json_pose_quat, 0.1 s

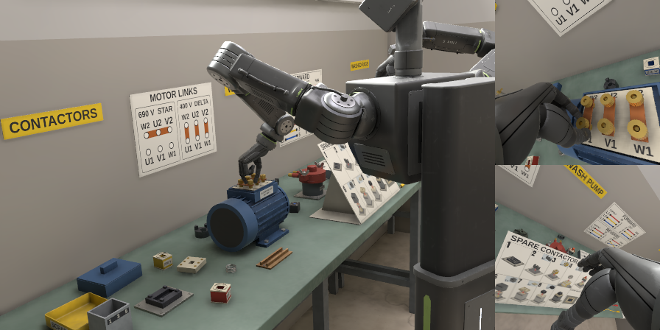R 384 -265 431, 0 0 -100, 100 0 0, 81, tips 13 -10 103, 18 89 104, 3 90 105, -11 90 102, -24 88 86. L 479 212 200, 1 0 -100, -42 -91 0, 8, tips 12 -25 105, 12 -54 106, 6 -37 62, -9 -33 56, -18 -33 50. Base. Camera -792 933 599, 85 -48 -23, -50 -86 -7
{"right": {"position": [0.384, -0.265, 0.431], "rotation": [0.001, -0.707, -0.707, 0.001], "gripper": 0.081, "thumb": [0.013, -0.010, 0.103], "index": [0.018, 0.089, 0.104], "middle": [0.003, 0.090, 0.105], "ring": [-0.011, 0.090, 0.102], "little": [-0.024, 0.088, 0.086]}, "left": {"position": [0.479, 0.212, 0.200], "rotation": [0.000, -0.976, 0.216, -0.003], "gripper": 0.008, "thumb": [0.012, -0.025, 0.105], "index": [0.012, -0.054, 0.106], "middle": [0.006, -0.037, 0.062], "ring": [-0.009, -0.033, 0.056], "little": [-0.018, -0.033, 0.050]}, "base": [0.000, 0.000, 0.000]}

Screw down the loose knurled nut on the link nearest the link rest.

{"right": {"position": [0.384, -0.265, 0.432]}, "left": {"position": [0.480, 0.213, 0.200], "rotation": [0.000, -0.962, 0.273, -0.002], "gripper": 0.000, "thumb": [0.012, -0.028, 0.105], "index": [0.013, -0.049, 0.106], "middle": [0.005, -0.037, 0.062], "ring": [-0.008, -0.033, 0.055], "little": [-0.017, -0.033, 0.050]}}
